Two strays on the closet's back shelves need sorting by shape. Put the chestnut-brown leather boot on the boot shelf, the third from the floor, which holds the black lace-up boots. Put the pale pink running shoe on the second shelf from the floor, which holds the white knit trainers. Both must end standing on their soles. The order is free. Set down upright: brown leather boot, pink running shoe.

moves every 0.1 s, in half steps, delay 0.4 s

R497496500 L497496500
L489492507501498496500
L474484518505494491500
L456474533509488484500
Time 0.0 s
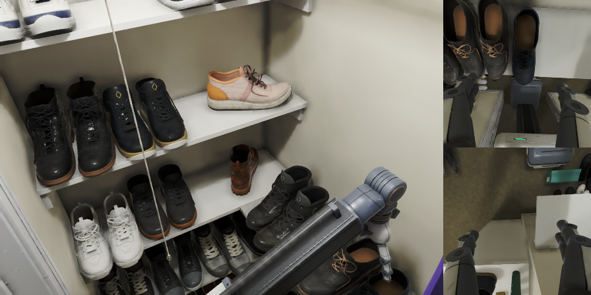C536 R635702262500600500456500590126t500425646i512574647m488574647e612649261 L582697393500600500544500410126t500575645i512426647m488426647e562646382

L443466546513484479500
L433462556515480476500
R498498499 L429460558516480475500
L428458559518478473500
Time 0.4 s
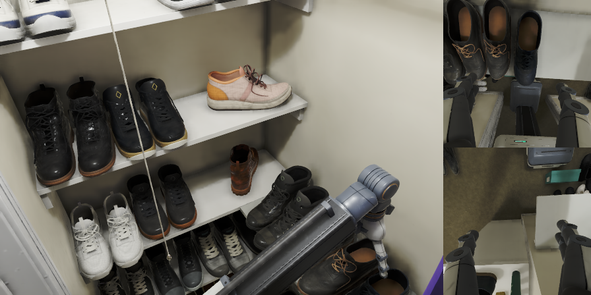C536 R635702262500600500456500590126t500425646i512574647m488574647e612649261 L579695396504600502547500412126t500575645i512426647m488426647e559645383

L426458558519478474500
L428458559521478476500
L429460558524478475500
L431462556525478477500
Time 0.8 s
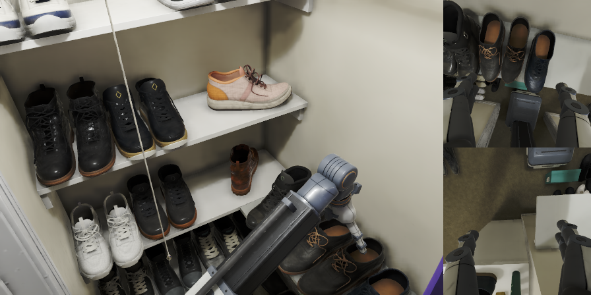C536 R635702262499600500456500590126t500425646i512574647m488574647e612649261 L566688408520597515559500419126t500575645i512426647m488426647e539641386

L432462555524478478500
L433462556525478480500
L435462555525478480500
L433462553527478481500
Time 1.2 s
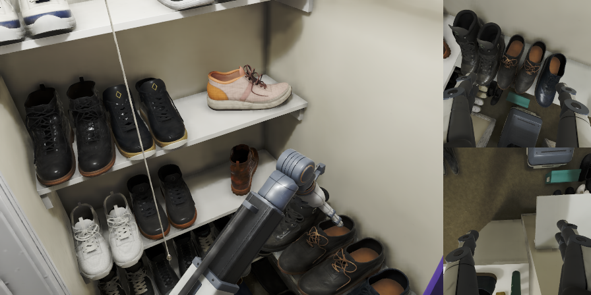C536 R635702262499600500456500590126t500425646i512574647m488574647e613649261 L554681419532589531570500428126t500575645i512426647m488426647e518639386

L433462553528478482500
L436464553529478485500
L436464553529478485500
L435464555529478485500
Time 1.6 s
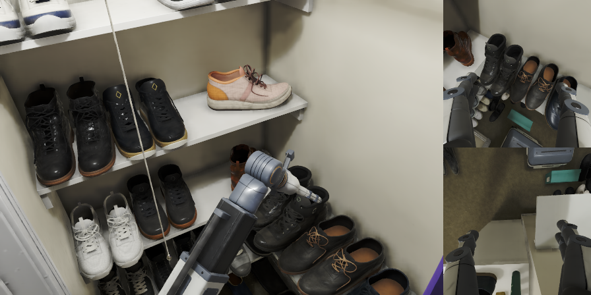C536 R635702262499600500456500590126t500425646i512574647m488574647e612649261 L538672433539575554581499442126t500575645i512426647m488426647e502641385

L435464555530478486500
L435464557532478488500
L435462557532480488500
L432462558533480489500
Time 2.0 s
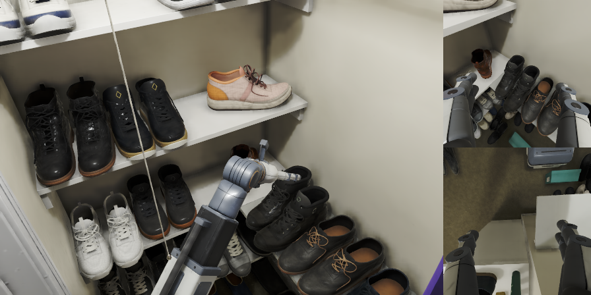C536 R635702262500600500456500590126t500425646i512574647m488574647e612649261 L525664445537557573589500455126t500575645i512426647m488426647e492644384

L432462558535480490500
L434462559533480492500
L436464559531480492500
L444468550526482494500
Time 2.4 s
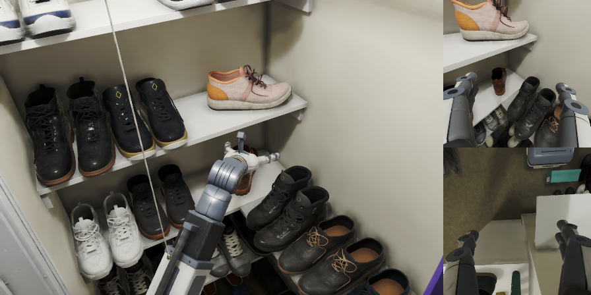C536 R635702262500600500456500590126t500425646i512574647m488574647e612649261 L511656457529536589595500469126t500575645i512426647m488426647e484648386

L457474537521486497500
L472484523514492499500
hold
hold
